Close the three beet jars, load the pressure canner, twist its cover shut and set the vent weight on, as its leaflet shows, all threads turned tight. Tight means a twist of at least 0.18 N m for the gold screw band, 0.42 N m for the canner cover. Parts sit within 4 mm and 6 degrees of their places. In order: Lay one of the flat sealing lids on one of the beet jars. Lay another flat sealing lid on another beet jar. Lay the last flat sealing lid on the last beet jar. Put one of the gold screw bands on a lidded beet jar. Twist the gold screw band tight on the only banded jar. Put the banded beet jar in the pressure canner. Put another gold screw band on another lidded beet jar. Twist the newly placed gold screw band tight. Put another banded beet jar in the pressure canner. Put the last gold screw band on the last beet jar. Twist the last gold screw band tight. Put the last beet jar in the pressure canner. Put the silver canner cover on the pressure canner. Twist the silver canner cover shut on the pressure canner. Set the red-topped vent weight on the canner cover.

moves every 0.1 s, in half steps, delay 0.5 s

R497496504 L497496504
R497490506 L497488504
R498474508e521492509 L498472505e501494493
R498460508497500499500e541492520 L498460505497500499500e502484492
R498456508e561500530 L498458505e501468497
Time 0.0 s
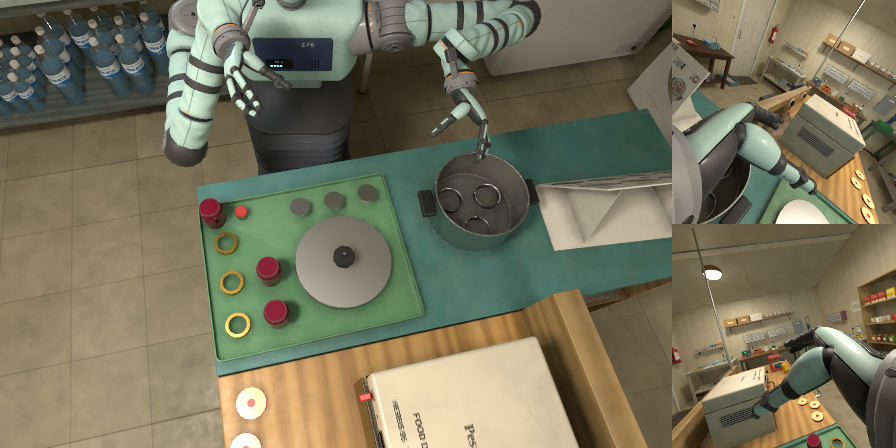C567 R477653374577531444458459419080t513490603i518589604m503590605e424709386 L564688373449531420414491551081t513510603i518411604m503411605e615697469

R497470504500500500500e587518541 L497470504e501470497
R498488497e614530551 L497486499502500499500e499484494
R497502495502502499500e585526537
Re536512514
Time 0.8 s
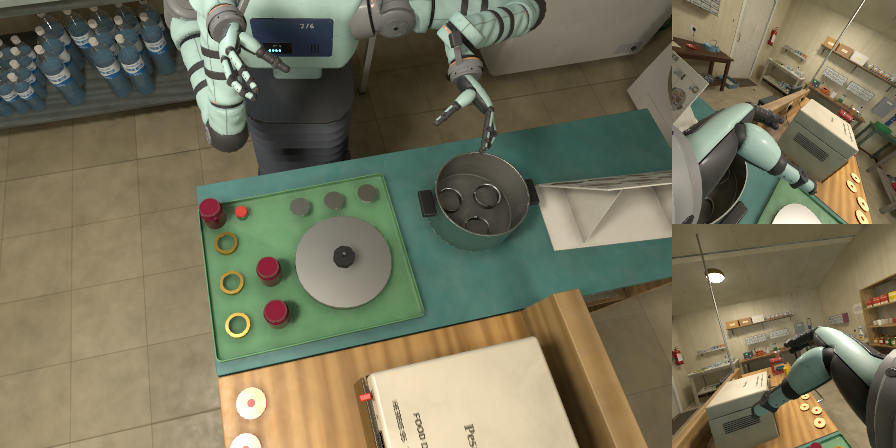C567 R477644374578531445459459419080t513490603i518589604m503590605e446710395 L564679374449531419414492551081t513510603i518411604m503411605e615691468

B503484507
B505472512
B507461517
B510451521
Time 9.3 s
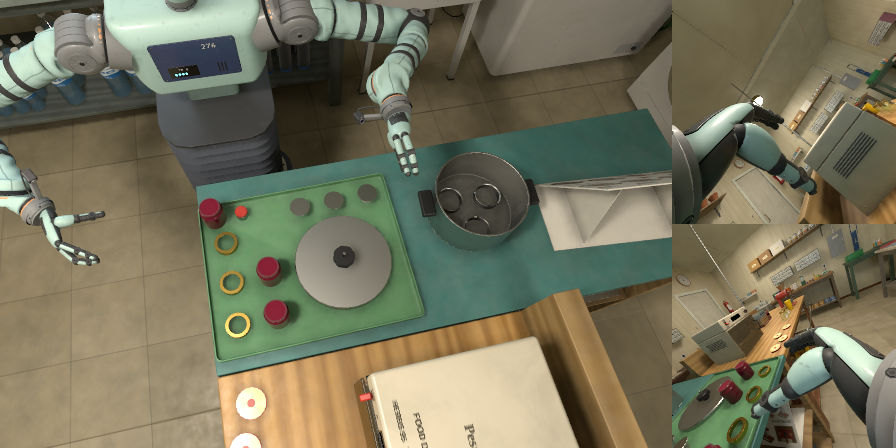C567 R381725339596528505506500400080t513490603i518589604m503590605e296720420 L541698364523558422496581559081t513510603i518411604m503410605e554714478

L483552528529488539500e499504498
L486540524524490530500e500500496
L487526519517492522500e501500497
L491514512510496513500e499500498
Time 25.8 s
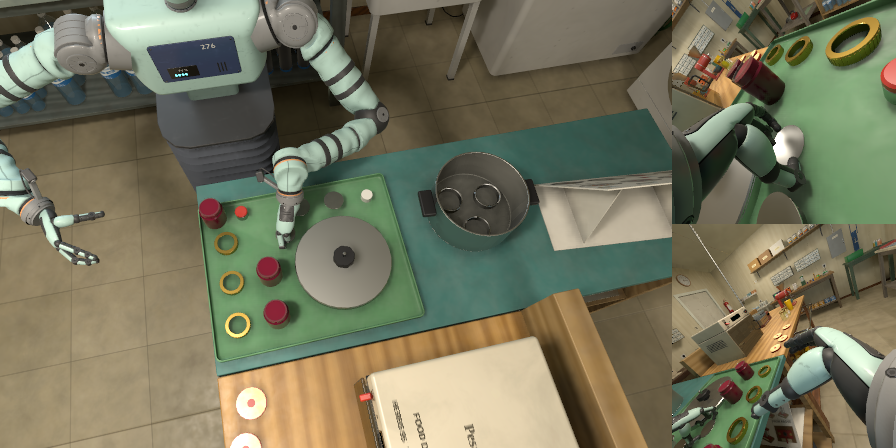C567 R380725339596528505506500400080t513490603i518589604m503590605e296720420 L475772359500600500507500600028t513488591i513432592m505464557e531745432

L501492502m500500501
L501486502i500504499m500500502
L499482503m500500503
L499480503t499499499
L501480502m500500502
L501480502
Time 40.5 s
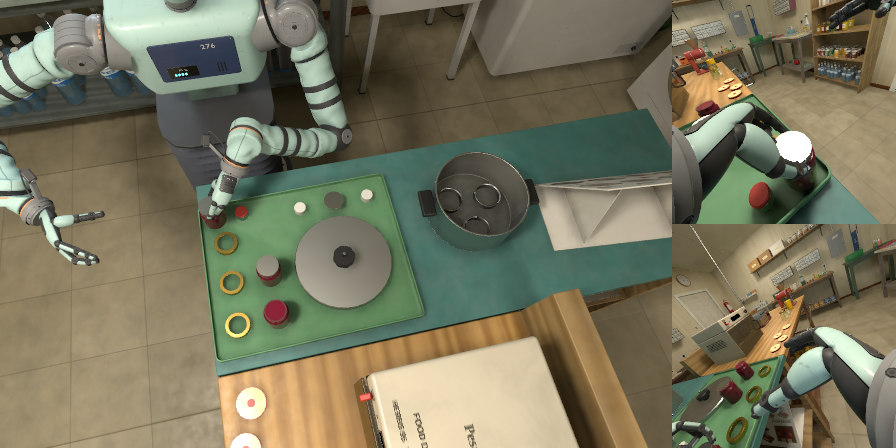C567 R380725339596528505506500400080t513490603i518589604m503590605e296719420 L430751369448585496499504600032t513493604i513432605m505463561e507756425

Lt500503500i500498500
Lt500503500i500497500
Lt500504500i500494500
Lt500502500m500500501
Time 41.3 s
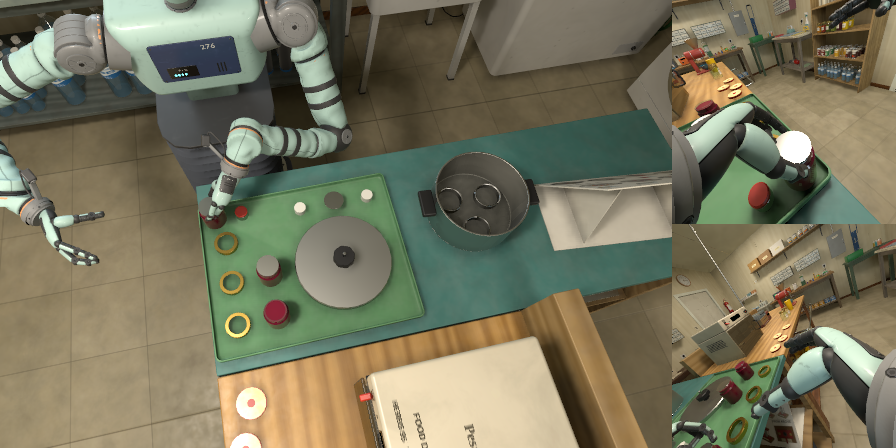C567 R380725339596528505506500400080t513490603i518589604m503590605e296719420 L430751369448585496499504600037t512496604i513429605m505463561e507756426

L523474503500514500500
L557482507502526499500
L589494512502536499500
L606502516500542500500e597466554
L611506518500544500500e586466559
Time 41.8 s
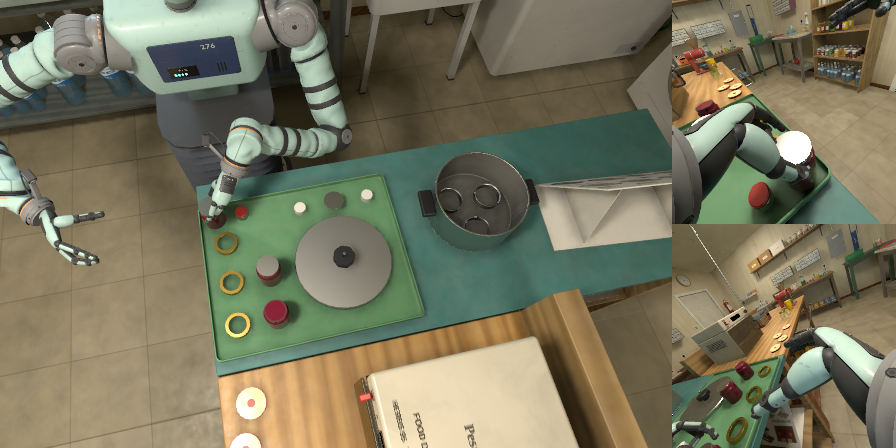C567 R380725339596528505506500400080t513490603i518589604m503590605e296719420 L430751369448585496499504600040t512497605i513425605m505463562e507756425

L612508515500544500500e572464554
L612508515500546500500e558462546
L610510516500546500500e547462535
L610510516500544500500e539464524
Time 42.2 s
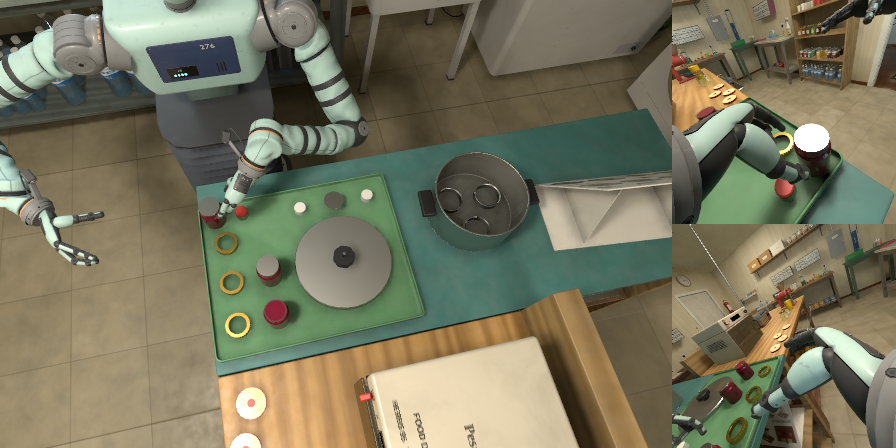C567 R380725339596528505506500400080t513490603i518589604m503590605e296719420 L442748370449586506517503598041t512497605i513425605m505463562e521750428

L612508515499544498500e530464513
L610508516499544498500e526464501
L606512516502542499500e522464494
L595516513502538499500e515468487
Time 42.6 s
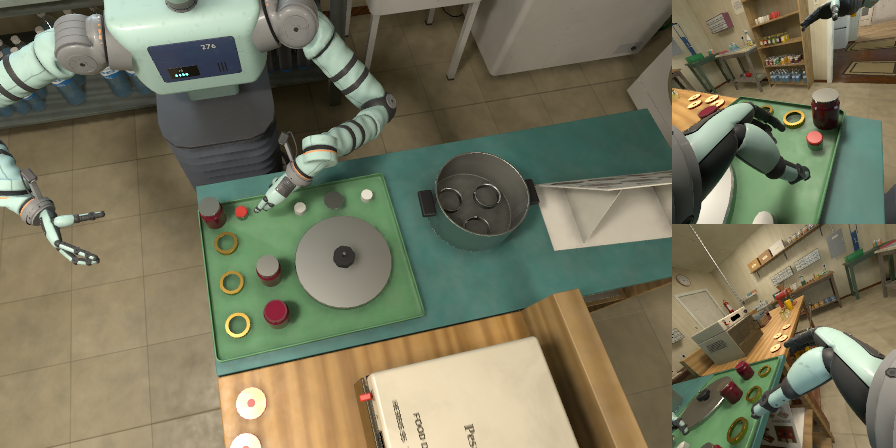C567 R380725339596528505506500400080t513490603i518589604m503590605e296720421 L466750375454586522549504587041t512497605i513425605m505463562e537743440

L565520509501530497500
L533524506501520497500
L514514504499510498500
hold
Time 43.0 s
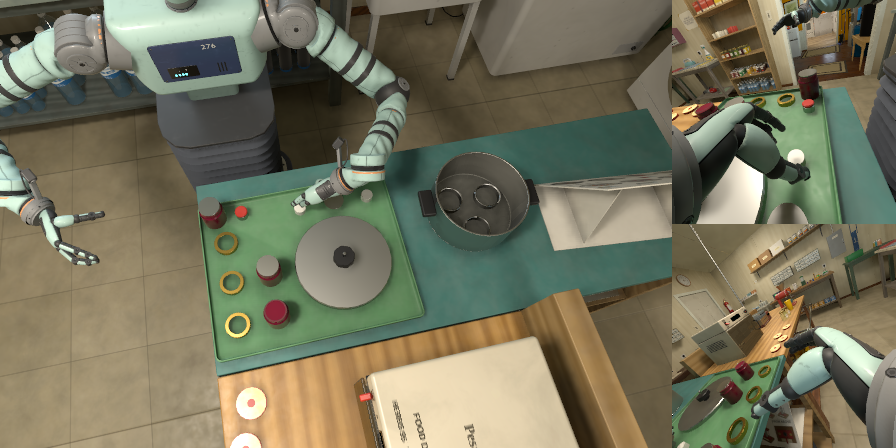C567 R380725339596528505506500400080t513490603i518589604m503590605e296720420 L491752378464586535575505566041t512497605i513425605m505463562e544735444

hold
hold
L502514503502502499500
L502530503
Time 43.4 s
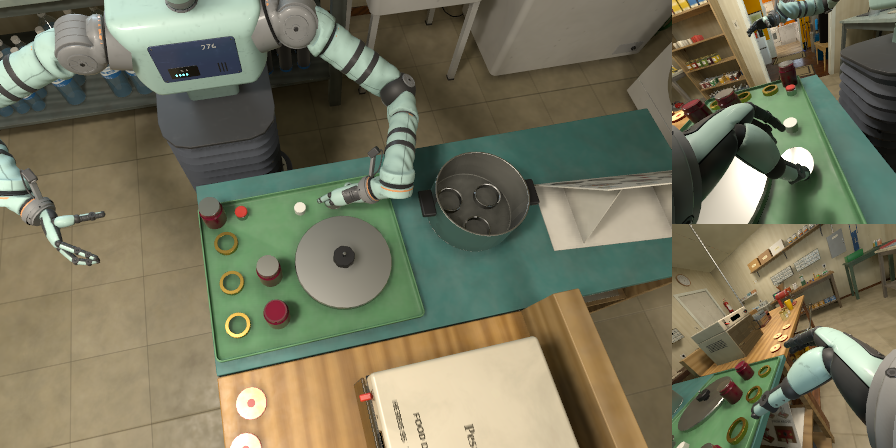C567 R381725339596528505506500400080t513490603i518589604m503590605e296720421 L506757380473586542588504548041t512497605i513425605m505463562e546731442

L501532502
L501528502
L499516503
hold
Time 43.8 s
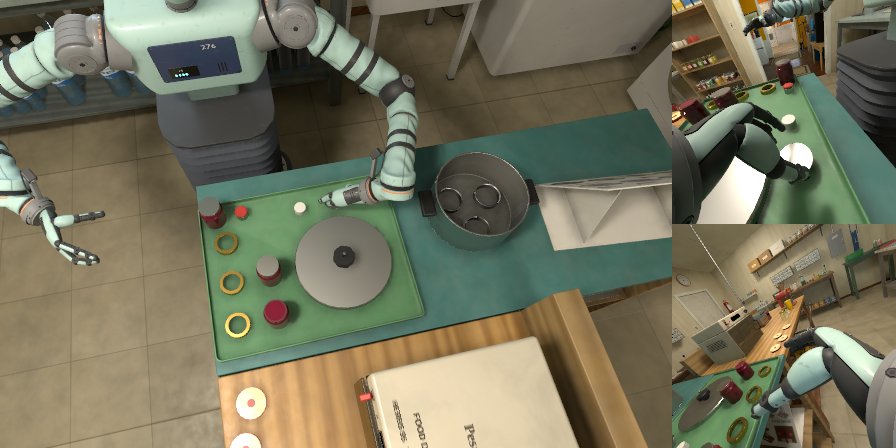C567 R380725339596528505506500400080t513490603i518589604m503590605e296720421 L506758380474587542588504546041t512497605i513425605m505463562e546731442

hold
hold
Lt500495500i500506500
hold
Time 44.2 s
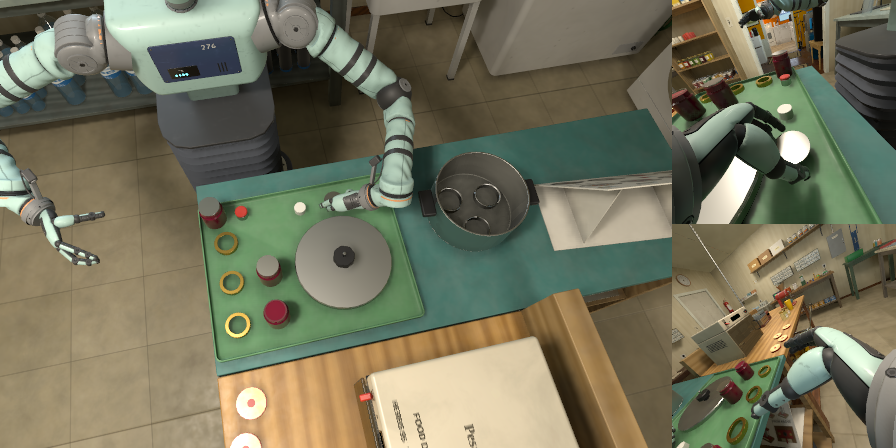C567 R380725339596528505506500400080t513490603i518589604m503590605e296720421 L506765381474586543589504546041t512497605i513425605m505463562e544734442

Lt500495500i500506500
Lt500496500
hold
Lt500501500i500502500
Lt500501500m500500499
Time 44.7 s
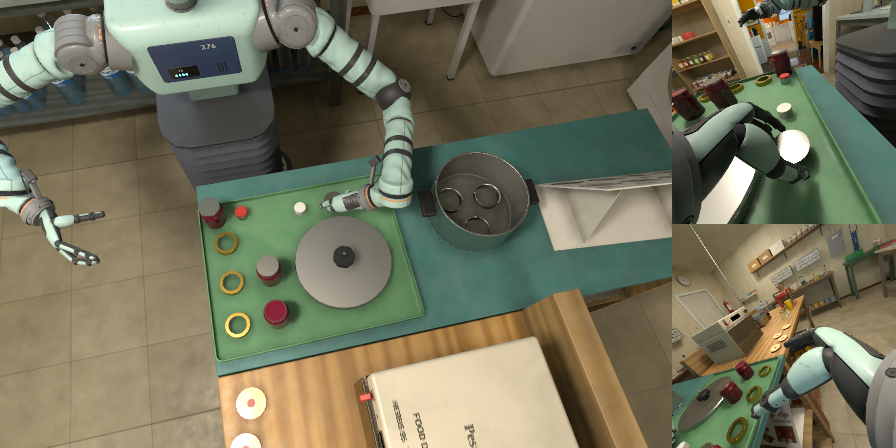C567 R380725339596528505506500400080t513490603i518589604m503590605e296720421 L506766381474586543589504546037t512495605i513428605m505463562e544735442

hold
Lt500499500i500502500
hold
hold
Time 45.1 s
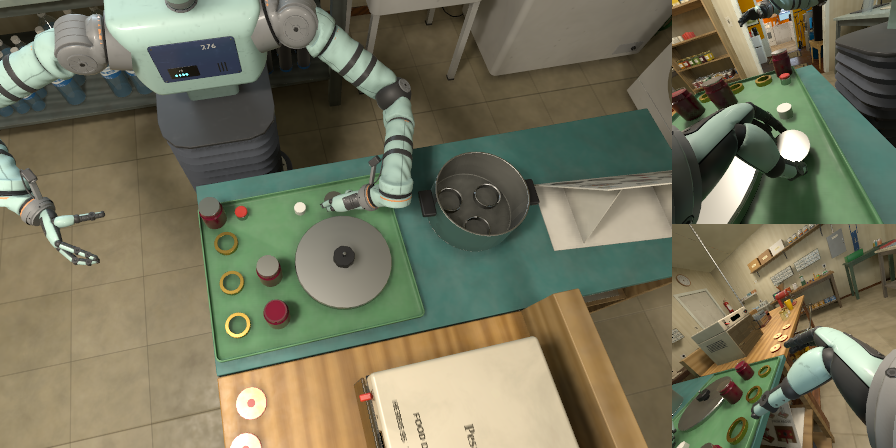C567 R380725339596528505506500400080t513490603i518589604m503590605e296720421 L506766381474586543589504546032t512491605i513431605m505463562e544735442

L498482497500494500500
L494468485500488500500
L481460458498478501500
L469460433498466501500
L464462415500460500500e476508454
L459466406498456501500
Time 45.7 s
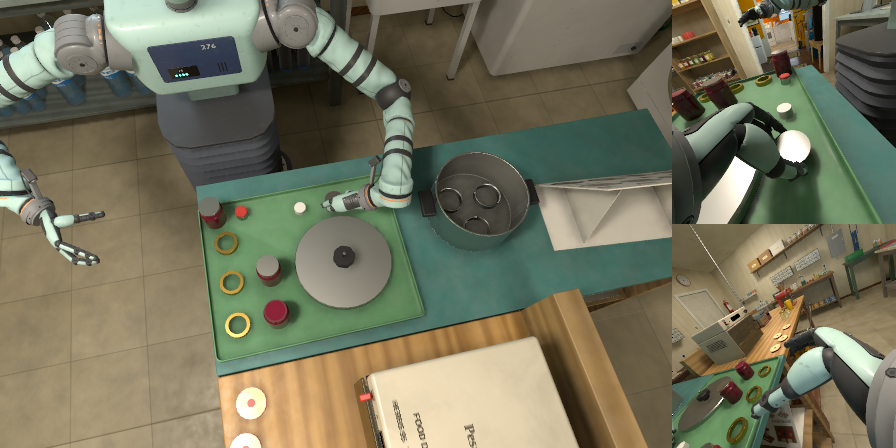C567 R380725339596528505506500400080t513490603i518589604m503590605e296720421 L506766381474586543589504546032t512493604i513433605m505463561e544735442

L458468404498454501500
L459468406498456501500
L457466407497456499500
L457468407497454499500
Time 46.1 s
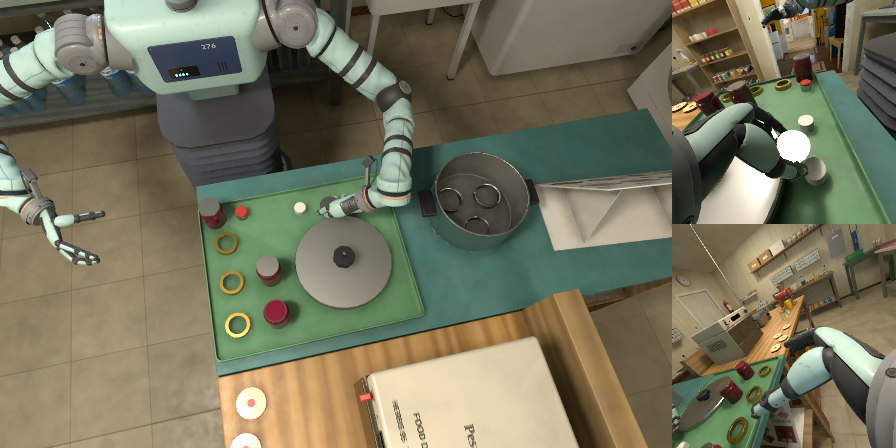C567 R381725339596528505506500400080t513490603i518589604m503590605e296720421 L502758371467586538580504560032t512493604i513433605m505463561e543733438

L456468405497454499500
L456468405497456499500
L456468405497456499500e448484440
L457470407497456499500e442482441
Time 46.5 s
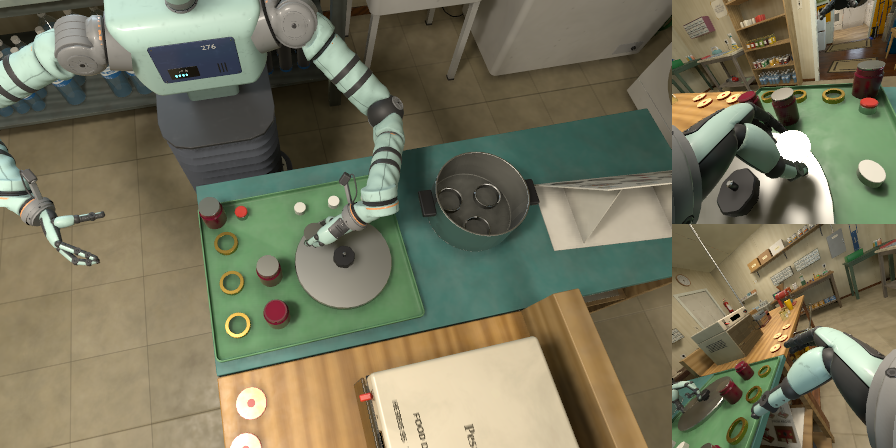C567 R380725339596528505506500400080t513490603i518589604m503590605e296719420 L493751349456586526556504582032t512493604i513433605m505463561e537733426

L460484417497456499500
L467500434497458499500
L480516461497472499500
L493524483497486499500
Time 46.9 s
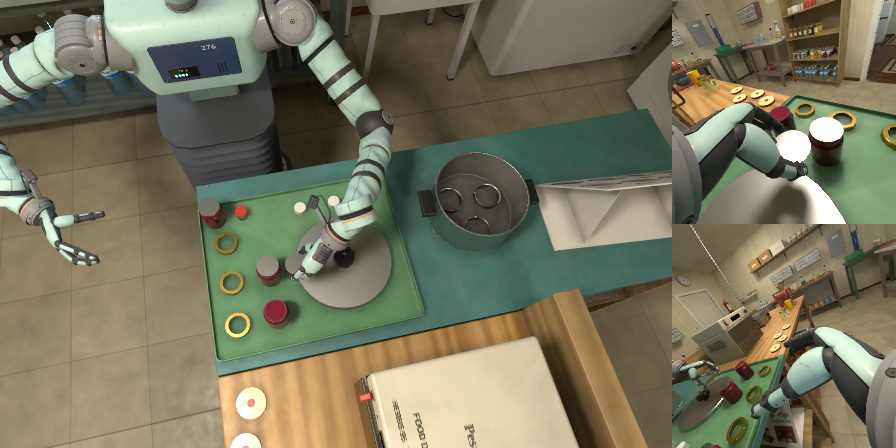C567 R380725339596528505506500400080t513490603i518589604m503590605e296719421 L483745328451586511527503596032t512493604i513433605m505463561e529730413

L501518497497492499500
hold
hold
hold
